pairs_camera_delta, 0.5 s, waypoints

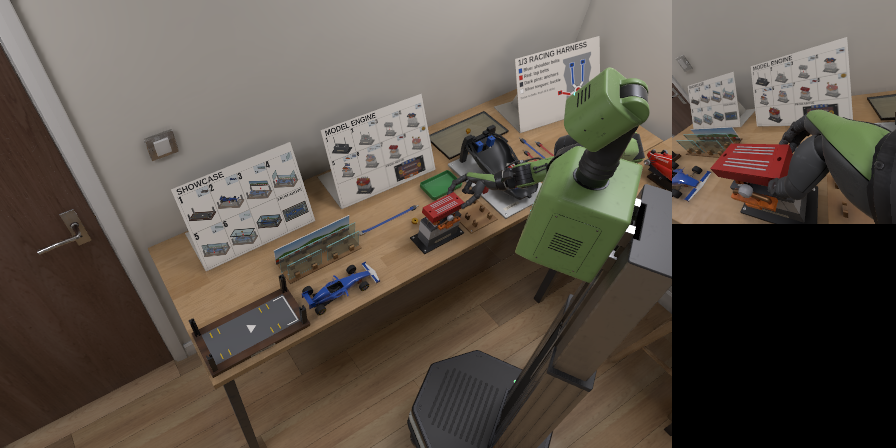R 404 -82 1741, -64 73 24, -52 -64 56, 50, tips 15 15 124, 23 80 125, 6 80 125, -10 44 55. Base. Camera 1447, 0 -64 -77

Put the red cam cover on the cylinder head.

position x=+1 y=+0 z=+2 rotation rx=+0.2 ry=-0.3 rz=+0.1 grip=-15 thumb thumb_x=+3 thumb_y=+39 thumb_z=-12 index index_x=-2 index_y=-21 index_z=-4 middle middle_x=-1 middle_y=-19 middle_z=-4 ring ring_x=+0 ring_y=+0 ring_z=+0
